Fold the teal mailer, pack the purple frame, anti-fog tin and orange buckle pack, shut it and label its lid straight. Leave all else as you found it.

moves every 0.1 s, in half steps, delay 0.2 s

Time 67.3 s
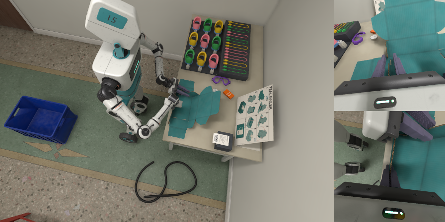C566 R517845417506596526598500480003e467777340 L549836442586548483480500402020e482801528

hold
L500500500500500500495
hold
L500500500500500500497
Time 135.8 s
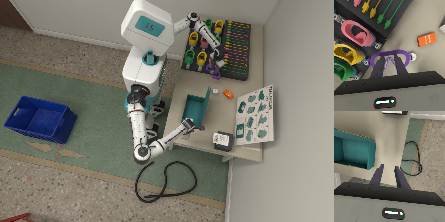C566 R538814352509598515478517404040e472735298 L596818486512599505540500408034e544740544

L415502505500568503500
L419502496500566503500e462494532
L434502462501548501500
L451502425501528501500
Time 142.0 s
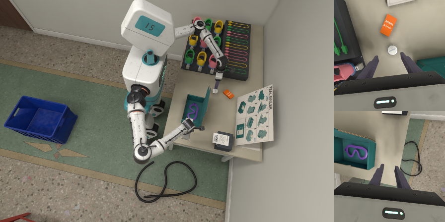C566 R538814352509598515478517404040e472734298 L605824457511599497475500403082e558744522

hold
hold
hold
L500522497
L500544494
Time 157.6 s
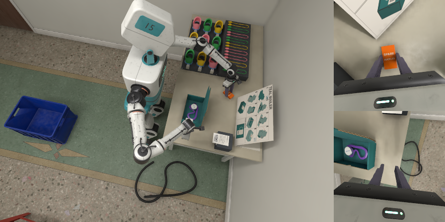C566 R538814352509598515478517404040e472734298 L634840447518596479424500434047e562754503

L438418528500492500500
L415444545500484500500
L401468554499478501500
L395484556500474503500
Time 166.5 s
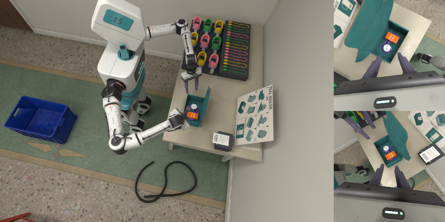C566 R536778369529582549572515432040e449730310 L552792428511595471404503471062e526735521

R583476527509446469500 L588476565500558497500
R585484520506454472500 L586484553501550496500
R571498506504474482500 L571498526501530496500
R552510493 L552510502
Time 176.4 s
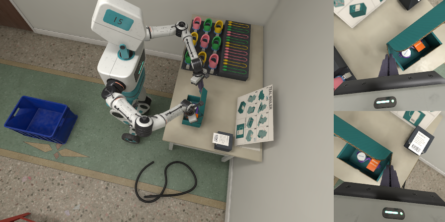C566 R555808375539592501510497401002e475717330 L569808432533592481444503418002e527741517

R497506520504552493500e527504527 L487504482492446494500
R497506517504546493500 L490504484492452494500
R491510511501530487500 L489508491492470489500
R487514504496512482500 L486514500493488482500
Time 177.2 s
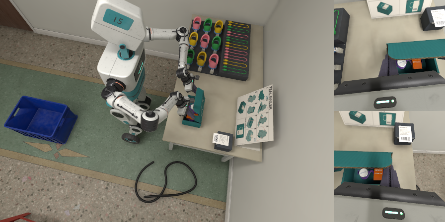C566 R551812381558579484469503405002e481720335 L562812428559580489485498401002e528746510

R486524500490498473500e508558494 L486526506493502470500
R487524501490498473500e507570496 L486526506494502472500
R489524500490500473500e507578499 L486526506494502472500
R492524500490500473500e503582503 L489528506494502472500e497524494
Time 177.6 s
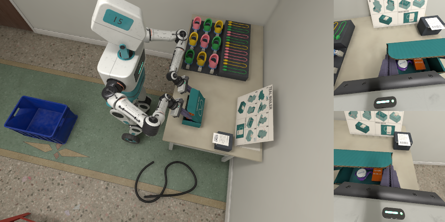C566 R547817381576562480471504404002e482734333 L559816429576562484482497402002e527753509

R492524500490498473500e497582506 L490528504494502472500e492540483
R493526499490498473500e493580507 L492528503494502472500e489548483
R494522500492500477500e493568507 L492526503496502476500
R496514499493500484500e493546507 L494518503499502484500
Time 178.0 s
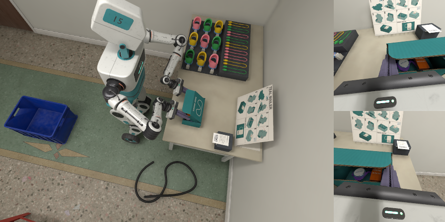C566 R545822382588542478474504404002e482753333 L557822430589542480480497402002e525762506

R499508499496500493500e492528500 L497512503499502493500
R500504500e492518497
Re494510497
hold
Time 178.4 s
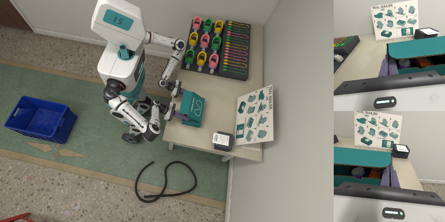C566 R544824382591534477475503403002e480760334 L557823430592533479479497402002e524766504

hold
L499504501501500501523
hold
hold
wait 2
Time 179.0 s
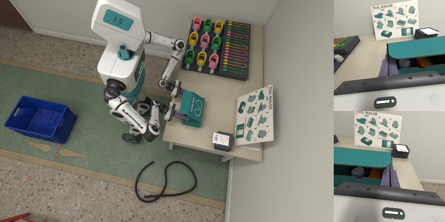C566 R544824382591534477475503403002e479761333 L556824430592533479479498402002e524766504

hold
R500500500500500497500 L490494501
L463482506
L453472518500500508492e503488514
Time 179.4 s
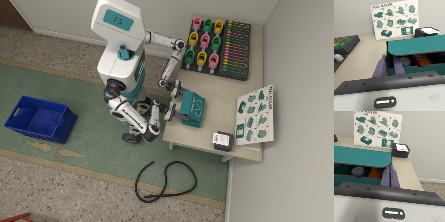C566 R544824382591535477474503403002e480761334 L556824431592534479479498402025e524766504

L474466540501502533500e508446559
L506460548503504551485e507410606
L528460537501508564500e493394623
L540458517497510568482e477418607
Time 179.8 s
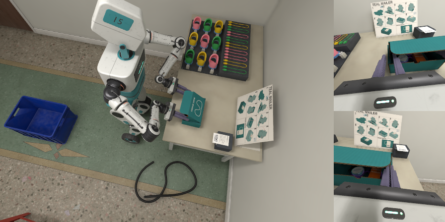C566 R544824382591534477474503403002e480761334 L549818436585549478478495403025e525756516

L544454493491510565500e477454571
L544454473489512562495e490480527
L541460456484514561500e506492486
L534472435480514557500
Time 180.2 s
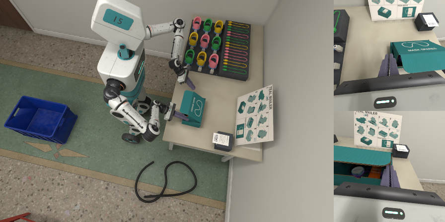C566 R544824382591534477474503403002e480761334 L558808438551581471477481405000e521744532

L524496402472512542500
L514518376463510528500
L510530369460508523500
R500500500 L507534377463506520500
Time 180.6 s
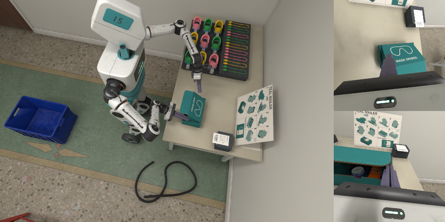C566 R544824382591534477474503403002e480761334 L565804421515587452479456413000e525749520

L493542414473504513500e497552452
R500500500500500500523 L482548453486502506500
L479542484493500501500
R494496500 L482528499
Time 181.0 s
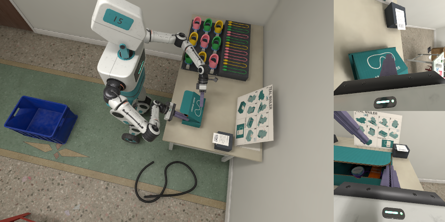C566 R544824382591534477474503403002e480761334 L565811398502574433482434427000e525760508

R470486504e479518484 L489514503500500500500
R446478500501498504483e460518466
R445478470504496524500e446470438
R455480446507496544475
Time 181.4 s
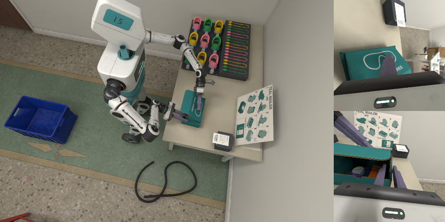C566 R540822382591535477475502403025e475763330 L563815397502572431483432428000e525762509

R466488452513496555500
R472496469518496561500e436422448
R476498484520496562500e452440466
R477498494522496562500e475448483
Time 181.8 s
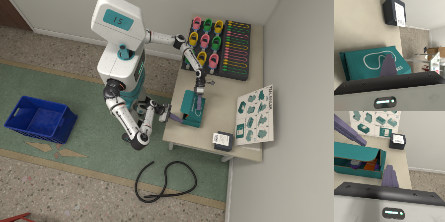C566 R530819373574565483477501403000e461746315 L563815397502572431483432428000e525762509

R477498500524498561500e490466493 L496510501
R477496503524498561500e506480503 L494514503e500498500
R472496511531496559500 L494516503e499504501
R467492521542496554500 L494516503
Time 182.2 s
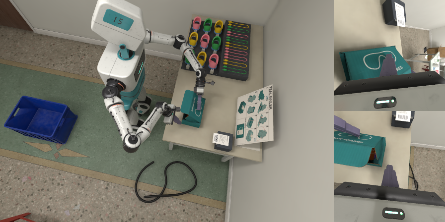C566 R526818372538592498478507403000e458738313 L563815397502572431483432428000e525762509

R465486530551498548500 L494516503
R466484537554500545500
R473482549558504538500
R479478564559508531500
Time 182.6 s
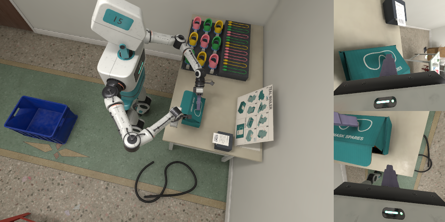C566 R519815376501595530473529408000e458740313 L562816397502572431483432429000e524763510

R490476581561512521500
R504476598561518513500
R517484608544516507500e517538514
R527492612e545518528
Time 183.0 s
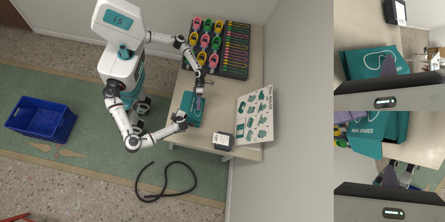C566 R516810392487571569459559431000e458750314 L562816397502572431483432429000e524763510

R527496598e554508534
R520500571500500500500e544502530
R511502540
R506500517
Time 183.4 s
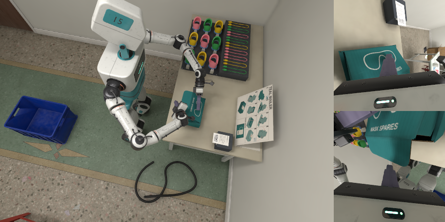C566 R521808414489561578454567442000e468753321 L562817397502572431483432429000e524763510

hold
hold
hold
R500502500
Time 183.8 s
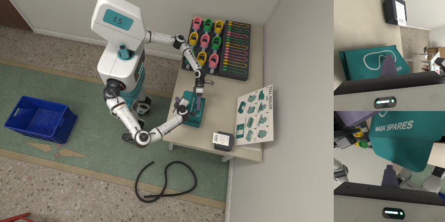C566 R522809417489561579454567442000e469753322 L562817397502572431483432429000e524763510

hold
R500502500
R501502499
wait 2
R510502501500504500500
R520504503500506500500
R525508500
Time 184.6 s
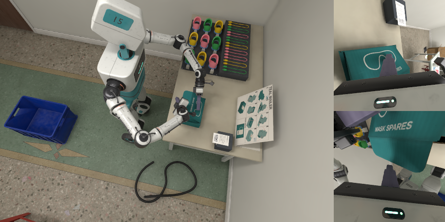C566 R523809417490561579454567442000e469753322 L562817397502572431483432429000e524763510

R525516497501504499500
R517526497500502497500
R510532499
R513534496499500496500
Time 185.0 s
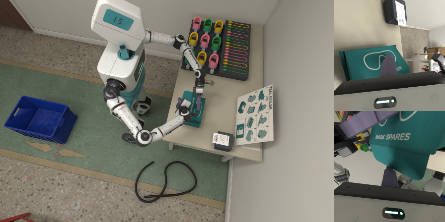C566 R527812417492561579453568443000e471755324 L562817397502572431483432429000e524763510

R514534494
R518532493499502496500
R521530493499502496500
R528528492499502493500
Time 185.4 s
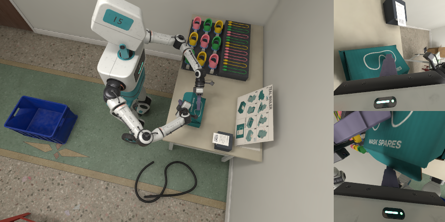C566 R529819417493561579454568443000e472759325 L562817397502572431483432428000e524763510

R533526490496500487500
R538518487492500475500e501494499
R544508487490502462500
R540500489490502462500 L489514503504504501500
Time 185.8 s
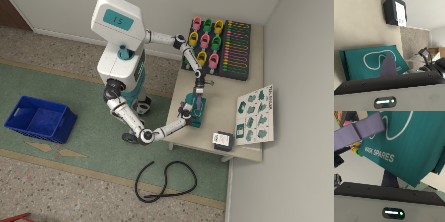C566 R535825415499564577462571441000e473761327 L562817397503572431483432429000e524763510

R530496490492502469500 L486518503504506501500
R521496493496502482500 L484524504503506503500
L484528504503506503500
R508496497500500497500 L484532504
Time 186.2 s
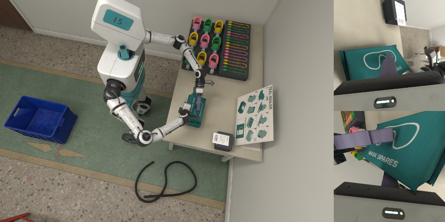C566 R540826414514567573476574437000e471760325 L562817397502572430481432429000e524763509

L483536506
hold
hold
hold
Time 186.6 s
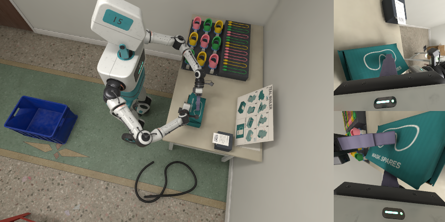C566 R541826414515567573477574437000e471760324 L561820398501572430480432429000e524765510

hold
R480486489493500499500
R455476474483500500500 L493516504
R439468439466496503500 L494518506504500501500
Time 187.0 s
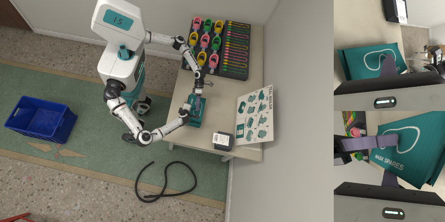C566 R539825413514568572477573435000e470758323 L560820398500572431480432429000e524765510

R442462405449494503510e473406467 L496524510504498501500
R454462388441492497507e475406474 L494532511
R462468388436486490513e475420483 L493536510503498500500
R478476392436480481500 L493532507
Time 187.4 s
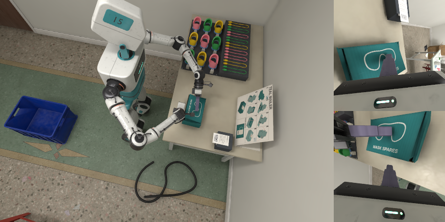C566 R527817395513588546480548414000e463741316 L560823398501573431481432429000e523766510

R490482397438476474512 L493526507
R496484400436474470500
R497484401436472470508 L494514503
R506486407438472469500
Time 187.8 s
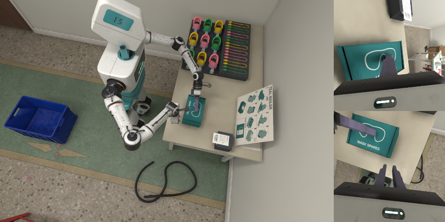C566 R524812372527596505501505400022e458731314 L559826399502572431482432429000e522768511

R521490419438472469500e501492501 L496510504
R557498444442466470500e532496518 L494486506
R591504469445460473500 L499458513506500500500
R609510485446456474500 L517438537517500497500
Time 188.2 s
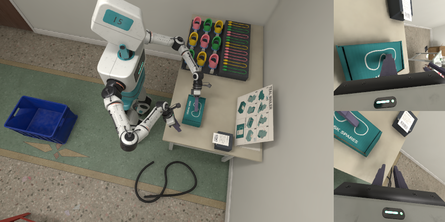C566 R530810355551581473519458411030e458729314 L559825399501573431482433428000e523767511

R616512492446456474500e558538533 L531434565531502494500
R619514495446456474500e545554528 L538438581538502490500e511454503
R617518493445456473500e530568521 L539444585538500490500e514422503
R613530489445454473500e517582517 L534456574533498493500
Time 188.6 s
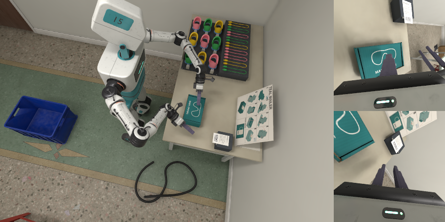C566 R554813353575556465531423444030e470737321 L565811411505584446479449417000e526756514

R599544486449456474500e506586514 L528464554525498494500
R571550489460464480500e504572516 L510488527
R545544492472474486500e504550516 L503496508506502500500
R524526493483486491500
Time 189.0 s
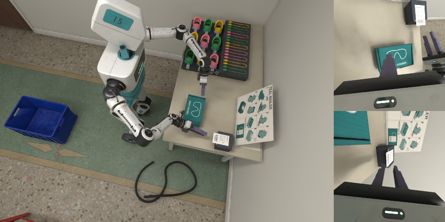C566 R575821350592530475527405485030e473753325 L570804423509592463478465409000e527744514

R510512496 L500500500500500500500
R503504497499498499500
R501502499
hold
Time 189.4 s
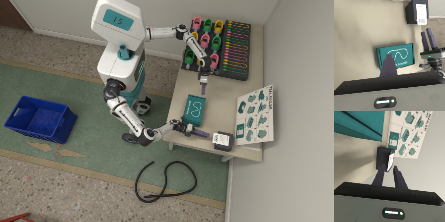C566 R578824350595524479523403495030e474757326 L570804423509593463477466409000e527743514

hold
hold
hold
R500498500
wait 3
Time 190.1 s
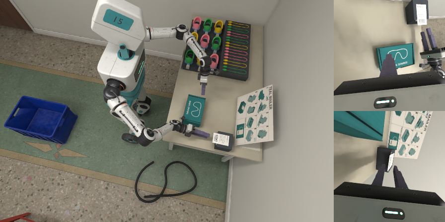C566 R578824350595524479523403495030e473757326 L570804423509593463477466409000e527743514

R530506496499500493496
R555514493496500487495
R554516494497500492500
R541510493
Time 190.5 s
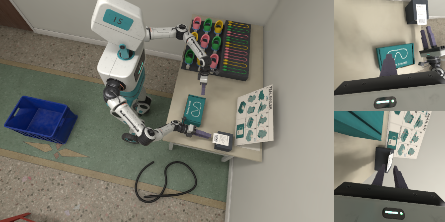C566 R584826349596519479518402496027e476761330 L570804423509593463477466409000e527743514

R528504494
R518504496
R510502499
hold
